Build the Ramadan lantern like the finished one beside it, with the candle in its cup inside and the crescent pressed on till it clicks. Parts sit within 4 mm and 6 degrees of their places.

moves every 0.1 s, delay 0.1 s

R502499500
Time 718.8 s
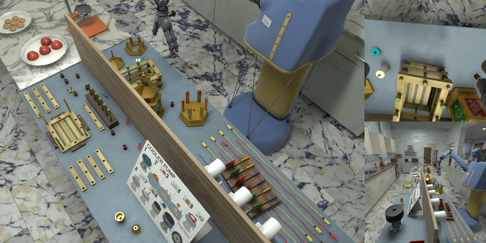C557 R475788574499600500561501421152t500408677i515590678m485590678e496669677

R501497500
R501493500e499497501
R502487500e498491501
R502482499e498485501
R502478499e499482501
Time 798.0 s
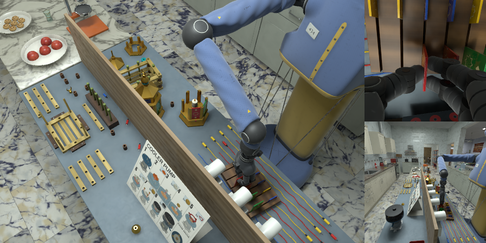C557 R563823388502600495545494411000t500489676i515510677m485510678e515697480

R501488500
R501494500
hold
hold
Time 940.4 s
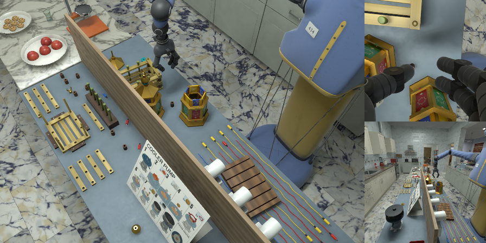C557 R473794537506600504585492551030t500473677i515526678m485525678e512673625

R450506534e501508505
R450507535501502502500e499508501
R450506535501502502500e497504496
R450506535500503502500
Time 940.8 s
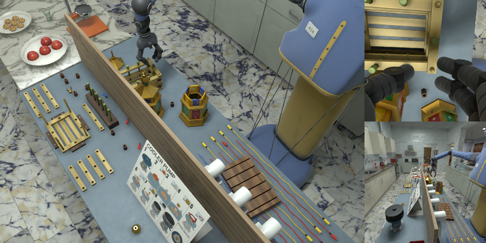C557 R451798552507600504587492548030t500473677i515526678m485525678e512675626

R449505534
R450507535501502502500
R450507535501502502500e488508479
R450507534500502502500e486507474
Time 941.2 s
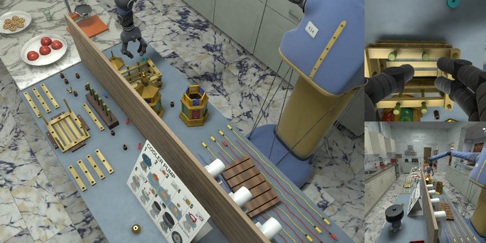C557 R432801566506600503589493546030t500473677i515526678m485525678e510677623

R450506533500502502500
R451507534
R451508534501501502500
R452510532501501502500e478527444
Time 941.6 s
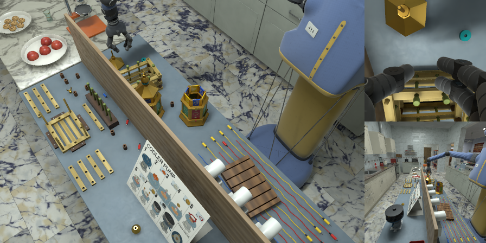C557 R408805584507600502590493543030t500473677i515526678m485525678e502683607

R460515526e480537442
R470519518e483546447
R485520510e490545461
R496516502e495537475
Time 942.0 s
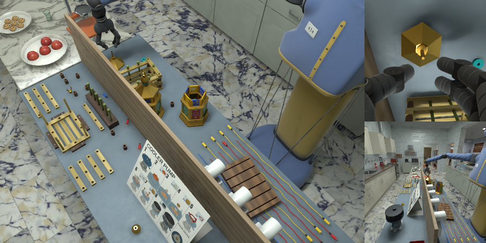C557 R393812595507600502591493542030t500473677i515526678m485525678e496693592

R503509499
R504503498
hold
hold
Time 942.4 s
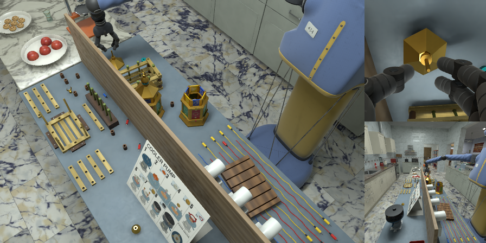C557 R391817595505600502591494542030t500473677i515526678m485525678e496700589

R506504498500501500500
R508510497e498520490
R507519499e498530485
R505526500e498535479
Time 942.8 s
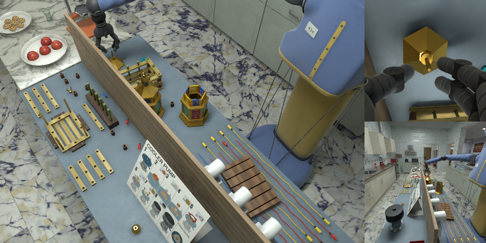C557 R392821594505600502591494541030t500473677i515526678m485525678e495704588

R504529499e498537476
R504527499e499537475
R505521500e500531480
R505512500e500524483
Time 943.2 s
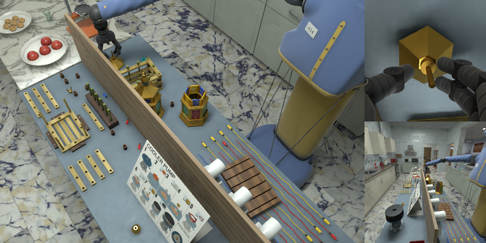C557 R392834594506600502591494541030t500473677i515526678m485525678e495714583

R505504500e500519485
Re501514488
R505498500
Rt500504500i500495500m500496500
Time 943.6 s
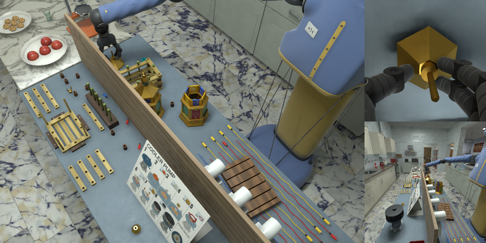C557 R392836594506600502591494541030t500473677i515526678m485525678e495715582

Rt500505500
Rt500505500i500494500m500496500
Rt500505500i500499500m500496500
Rt500505500m500496500
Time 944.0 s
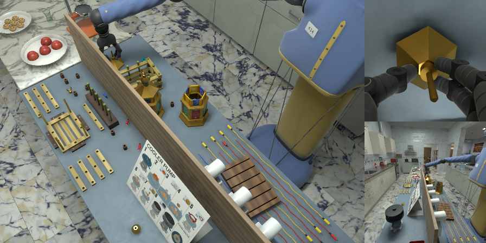C557 R392836594506600502591494541021t500478677i515521678m485521678e495715582

Rt500505500m500496500
Rt500502500m500496500
Rt500499500m500495500
Rm500495500
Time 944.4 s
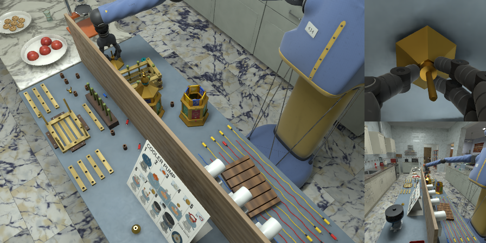C557 R392836594506600502591494541016t500481677i515522678m485518678e495715582

Rm500494500
Rm500494500
Rm500494500
Rm500493499
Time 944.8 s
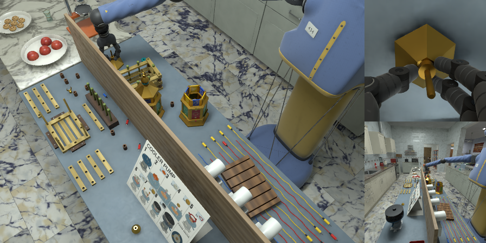C557 R392836594506600502591494541015t500479677i515522678m485513679e495716582

Rt500504498i500497499m500497498
Rt500509497i500493498m500494497
Rt500514495i500489497m500492496
Rt500510497i500492498m500495498
Ri500491497
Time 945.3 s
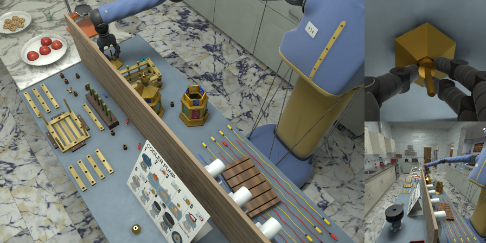C557 R392836594506600502591494541009t500482676i515521678m485507677e495716582

R506497500
R505494500m500499500
R505491500
R505486500
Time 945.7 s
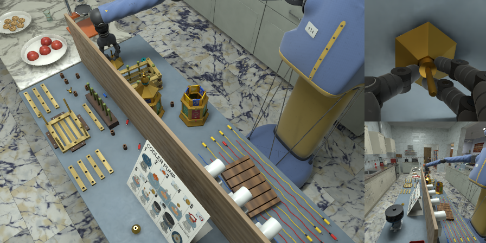C557 R392835594505600502591494541008t500483676i515521679m485506676e495714584

R505482500
R505483500t500509496i500488496
R506487500t500510496m500499500
Rt500511495i500486495m500498499
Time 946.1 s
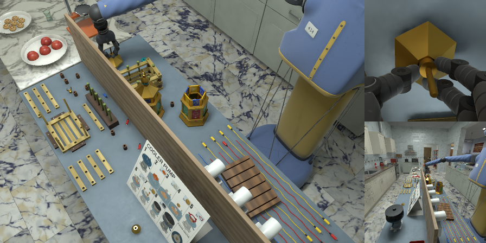C557 R392830594505600502591494541008t500483676i515521679m485506676e495710586

Rt500512495m500497499
Ri500485495
R504497500t500512495i500484494
R505495500m500496498
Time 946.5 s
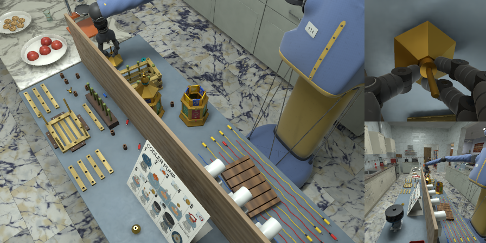C557 R392829594505600502591494541006t500484676i515522679m485503676e495709587

R505489500
R506481499
R512470494500501500500
R518460489
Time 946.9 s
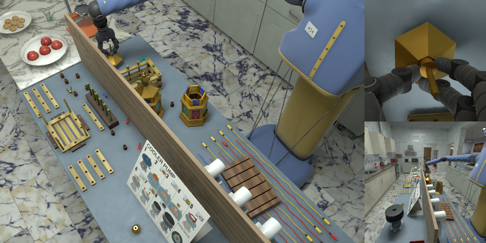C557 R392825594505600502591494541005t500484676i515522678m485500674e496705589

R525453484
R530450479500499499500
R532448477
R533450474
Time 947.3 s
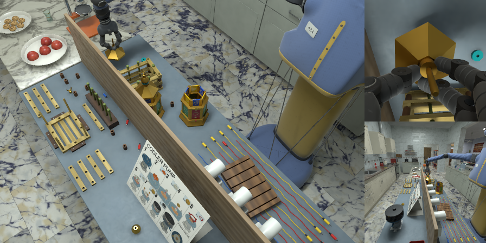C557 R401807587504600503591495541005t500484676i515522678m485500674e501688607

R537458471500499498500
R541466467500498498500
R545474464499497498500
R548481462e506492510
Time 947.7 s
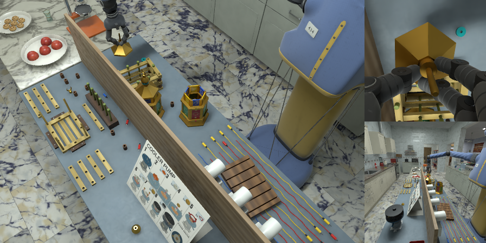C557 R416789575504600503590495543005t500484676i515522679m485500674e508679619

R549485461499498497500
R550486461500497497500
R550487461500497498500
R549486460499497498500e500494498
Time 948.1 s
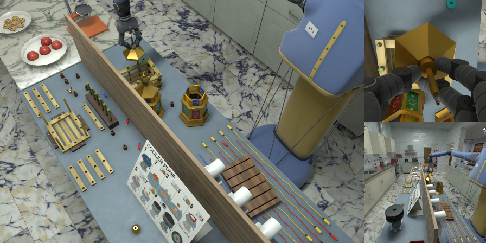C557 R438781557505600503588494547005t500484676i515522678m485500674e512675626

R549486461499497497500e499490495
R550486460499497497500t500511496e498491493
R550487460499497498500e497492491
R550488460500497498500e496490488
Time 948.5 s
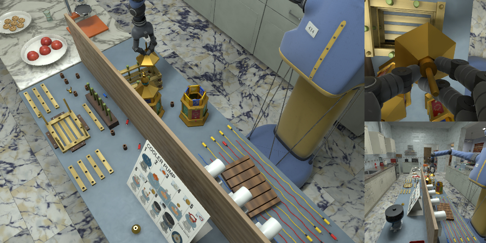C557 R456776542506600503586493551005t500484676i515522679m485500674e513672625

R549489460500497498500e496477481
R549491460500498497500e497469478
R550493460499498497500e495478476
R551495460499497498500e493489477
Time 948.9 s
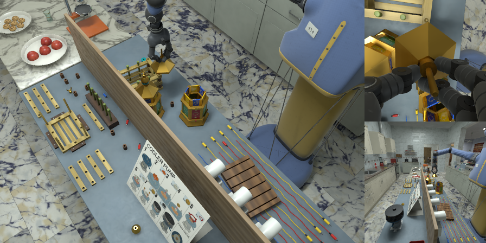C557 R479772523508600503584492554005t500484676i515522679m485500674e511660616

R551496460e492492475
R550496460500498498500
R550497460500498498500
R549499461499498498500e490498468
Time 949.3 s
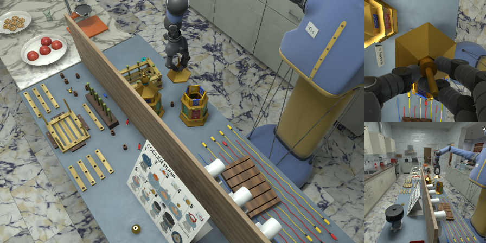C557 R500771506508600504581491557005t500484676i515522679m485500674e507656603

R541508467e491500471
R531516476
R518519487
R506516496
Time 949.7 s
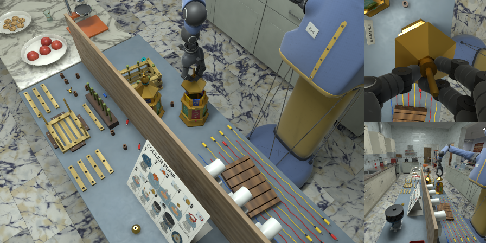C557 R514775494509600503581491559005t500484676i515522679m485500674e504655593

R502509499
hold
hold
R502498499
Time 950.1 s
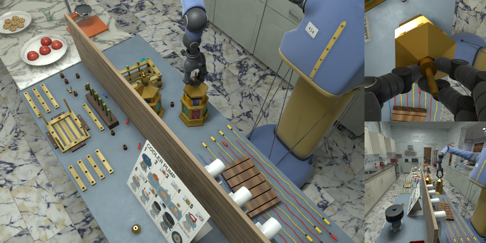C557 R515779493510599503581490558005t500484676i515522679m485500674e502658592

hold
R500501500
R498504500499500499500
R498506500498500498500
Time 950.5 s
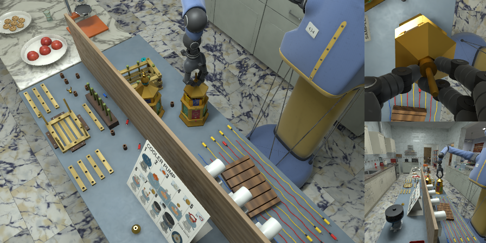C557 R515780493510599502580490559005t500484676i515522679m485500674e502659592

R499508500
R500509500499501499500
R501507499
R502505499500500500500
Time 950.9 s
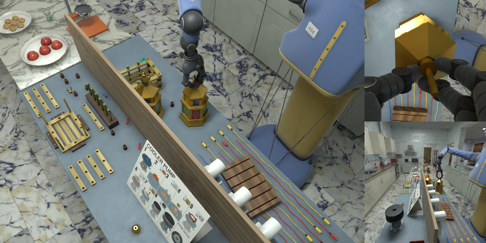C557 R514784493513599500581490558005t500484676i515522679m485500674e501663594

R502504500
R501503500
hold
hold
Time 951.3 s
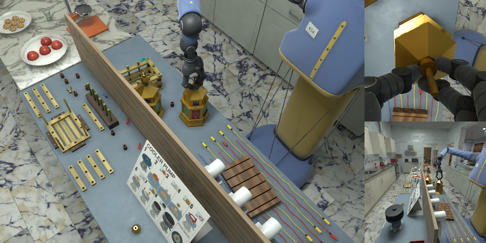C557 R514786493513599501581489558005t500484676i515522679m485500674e501664593

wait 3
R502498500
hold
Rt500510496i500483493
hold
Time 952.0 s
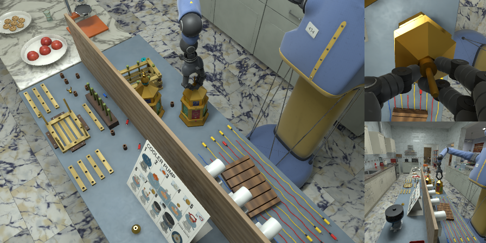C557 R514786493512599500581490558005t500484676i515521678m485500674e501664593

hold
R502499500
R502500500
hold
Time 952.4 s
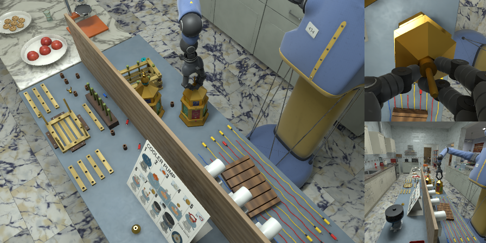C557 R514786493512599500581490558005t500484676i515521678m485500674e501664593

hold
Rt500509496i500486495m500501500
Rt500498502i500495499m500512506
Rt500472508i500516504m500534510
Rt500442506i500547506m500568509
